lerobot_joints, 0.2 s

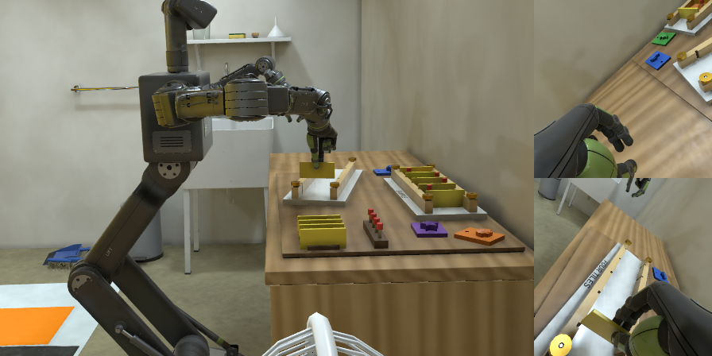R joints 100 54 -101 115 110 -46 -25, 414 -99 121, 1 8 -100, 22 97 8, 2, tips 15 39 124, 24 56 126, 6 56 125, -10 43 56, -22 42 51. L joints 139 105 -114 116 85 -80 9, 368 464 184, 0 0 -100, -100 8 0, 16, tips 15 -31 124, 24 -62 125, 6 -62 125, -10 -40 66, -21 -39 59. Torso joints 405. Base. Camera 311 -1806 445, -2 98 -21, 100 2 -3
{"right_j1.pos": 99.8, "right_j2.pos": 54.0, "right_j3.pos": -101.2, "right_j4.pos": 114.8, "right_j5.pos": 110.2, "right_j6.pos": -45.6, "right_j7.pos": -24.5, "right_grip.pos": 2, "right_thumb_x.pos": 15.4, "right_thumb_y.pos": 39.1, "right_thumb_z.pos": 124.2, "right_index_x.pos": 24.0, "right_index_y.pos": 55.7, "right_index_z.pos": 125.5, "right_middle_x.pos": 6.4, "right_middle_y.pos": 55.5, "right_middle_z.pos": 125.2, "right_ring_x.pos": -10.1, "right_ring_y.pos": 43.0, "right_ring_z.pos": 55.7, "right_little_x.pos": -21.8, "right_little_y.pos": 41.6, "right_little_z.pos": 51.2, "left_j1.pos": 139.0, "left_j2.pos": 104.6, "left_j3.pos": -113.9, "left_j4.pos": 116.3, "left_j5.pos": 84.5, "left_j6.pos": -79.9, "left_j7.pos": 8.8, "left_grip.pos": 17, "left_thumb_x.pos": 14.9, "left_thumb_y.pos": -31.0, "left_thumb_z.pos": 124.3, "left_index_x.pos": 24.0, "left_index_y.pos": -61.9, "left_index_z.pos": 124.8, "left_middle_x.pos": 6.3, "left_middle_y.pos": -62.4, "left_middle_z.pos": 125.0, "left_ring_x.pos": -9.7, "left_ring_y.pos": -39.9, "left_ring_z.pos": 66.4, "left_little_x.pos": -21.5, "left_little_y.pos": -39.2, "left_little_z.pos": 59.3, "t1.pos": 405.0, "forward.pos": 0.0, "left.pos": 0.0, "turn_left.pos": 0.0}

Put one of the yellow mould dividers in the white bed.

{"right_j1.pos": 99.1, "right_j2.pos": 53.7, "right_j3.pos": -101.5, "right_j4.pos": 114.8, "right_j5.pos": 109.4, "right_j6.pos": -44.7, "right_j7.pos": -24.2, "right_grip.pos": 0, "right_thumb_x.pos": 16.4, "right_thumb_y.pos": 51.0, "right_thumb_z.pos": 120.0, "right_index_x.pos": 22.8, "right_index_y.pos": 50.1, "right_index_z.pos": 123.6, "right_middle_x.pos": 5.6, "right_middle_y.pos": 50.1, "right_middle_z.pos": 123.2, "right_ring_x.pos": -10.2, "right_ring_y.pos": 43.3, "right_ring_z.pos": 55.4, "right_little_x.pos": -21.4, "right_little_y.pos": 41.5, "right_little_z.pos": 51.3, "left_j1.pos": 139.0, "left_j2.pos": 104.6, "left_j3.pos": -113.9, "left_j4.pos": 116.4, "left_j5.pos": 84.5, "left_j6.pos": -80.0, "left_j7.pos": 8.9, "left_grip.pos": 17, "left_thumb_x.pos": 14.7, "left_thumb_y.pos": -31.0, "left_thumb_z.pos": 124.3, "left_index_x.pos": 24.0, "left_index_y.pos": -61.9, "left_index_z.pos": 124.8, "left_middle_x.pos": 6.2, "left_middle_y.pos": -61.8, "left_middle_z.pos": 125.2, "left_ring_x.pos": -9.7, "left_ring_y.pos": -39.9, "left_ring_z.pos": 66.7, "left_little_x.pos": -21.3, "left_little_y.pos": -39.3, "left_little_z.pos": 59.3, "t1.pos": 405.1, "forward.pos": 0.0, "left.pos": 0.0, "turn_left.pos": 0.0}
